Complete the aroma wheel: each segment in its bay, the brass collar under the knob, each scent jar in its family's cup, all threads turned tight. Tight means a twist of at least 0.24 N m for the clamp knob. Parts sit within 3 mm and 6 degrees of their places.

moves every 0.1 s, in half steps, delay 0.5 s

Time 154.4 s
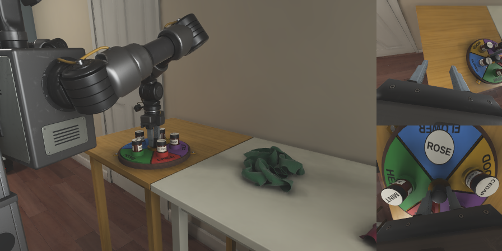C515 R464589505500600499548501588034e502485471 L399550565559577526540500408055e297491551

R498500500502616496500
R498500500500614496500
R498500500500614496500
R498500502500616498500e500512504
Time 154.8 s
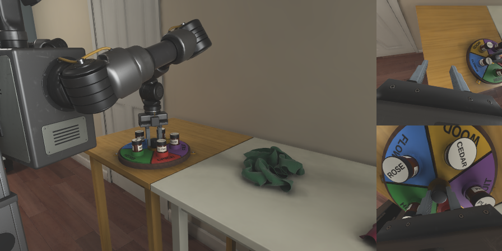C515 R464589505499600499597501524034e504488470 L399550565559577526540500408055e297491551

R498500502500616498500
R498500502498614498500
R498500502498616498500e498506504
R500500502498616498500e494492504
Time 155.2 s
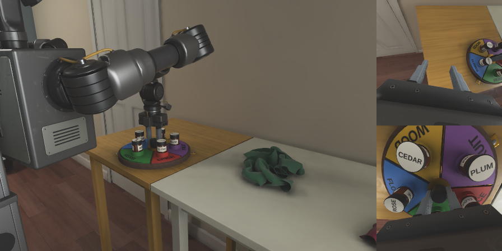C515 R464589505499600500584501445034e506492469 L399550565559577526540500408055e297491551

R500500500498616498500e494492504
R500500500498616500500
R500500500498616500500e494498504
R500500500498616500500e492490504
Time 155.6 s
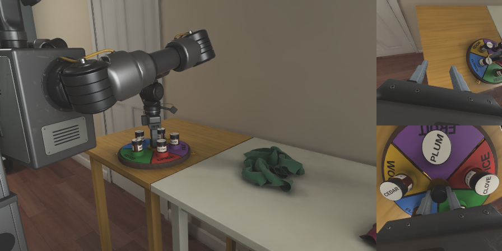C515 R464589505499600501517501401034e508495469 L399550565559577526540500408055e297491551

R500500500500614500500
R500500500500614500500
R500500500500608502500e502510500
R500500500500570502500
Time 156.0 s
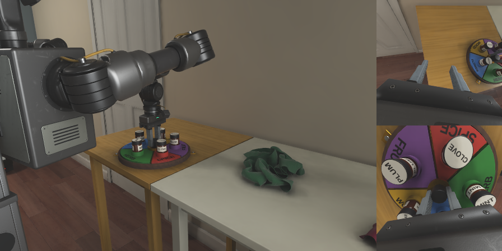C515 R464589505500600501439501421034e508495469 L399550565559577526540500408055e297491551

R500500500500530502500
hold
hold
R500500500500498502510
